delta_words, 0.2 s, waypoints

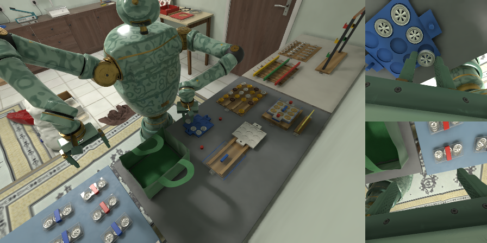R -367 525 343, 0 100 0, -73 0 -68, 110. L -8 696 663, 0 100 0, -100 0 4, 33. Base. Camera 741, -4 73 68, 100 6 0

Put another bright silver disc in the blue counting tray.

R right 0 L down 21 away 1 tipaway 0 close 4
